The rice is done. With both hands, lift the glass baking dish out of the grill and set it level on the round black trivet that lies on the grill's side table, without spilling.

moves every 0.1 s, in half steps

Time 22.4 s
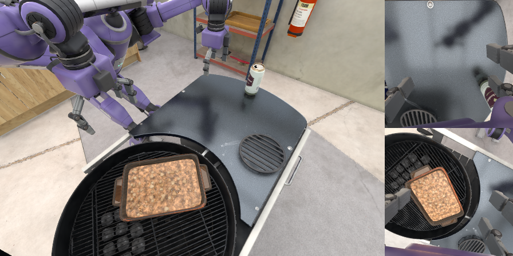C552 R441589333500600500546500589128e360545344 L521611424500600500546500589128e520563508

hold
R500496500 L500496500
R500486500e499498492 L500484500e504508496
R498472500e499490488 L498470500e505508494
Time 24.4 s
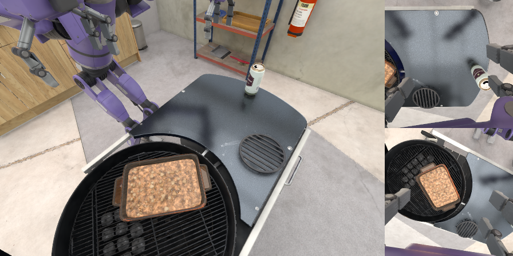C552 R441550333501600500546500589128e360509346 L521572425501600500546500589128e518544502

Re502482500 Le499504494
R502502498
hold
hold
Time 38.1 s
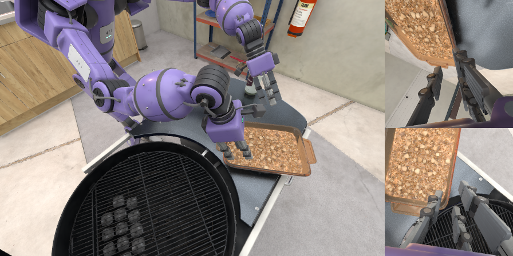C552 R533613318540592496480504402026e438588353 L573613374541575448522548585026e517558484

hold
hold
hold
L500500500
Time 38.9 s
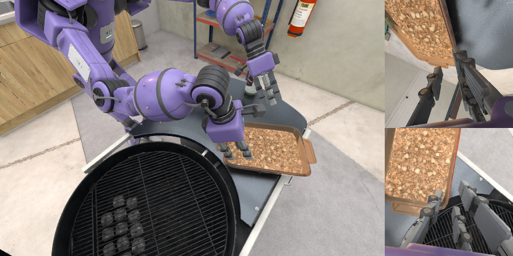C552 R533613318540592496480504402026e438588353 L573613373541575448522548585026e517558484

hold
hold
hold
hold
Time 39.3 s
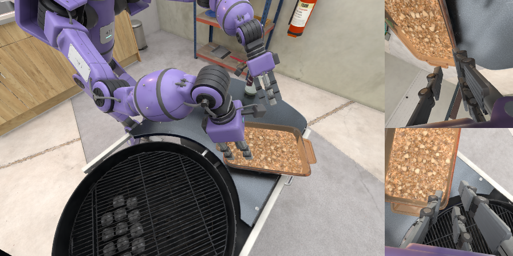C552 R533613318540592496480504402026e438588353 L573613373541575448522548585026e517558484

hold
hold
hold
hold
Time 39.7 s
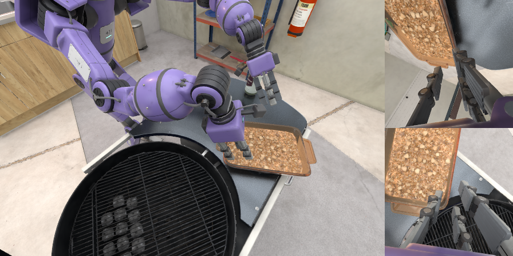C552 R533613318540592496480504402026e438588353 L573613373541575448522548585026e517558484

done
